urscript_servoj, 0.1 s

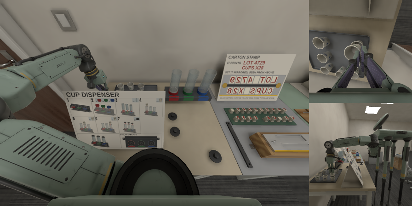R joints -80 115 101 89 -124 -79 -7, 680 286 109, 2 -15 -99, -7 99 -15, 2. Torso joints 609. Base. Head 0 50. Camera 233 0 554, 64 0 -77, 0 -100 0
servoj([-1.3965, 2.0105, 1.7598, 1.5501, -2.1716, -1.3846, -0.1164])
rq_move(250)
set_torso([0.609])
set_base([0.000, 0.000, 0.0000])
set_head([0.0004, 0.8737])

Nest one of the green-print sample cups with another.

servoj([-1.4026, 1.9540, 1.7286, 1.5565, -2.1101, -1.4026, -0.1408])
rq_move(255)
set_torso([0.608])
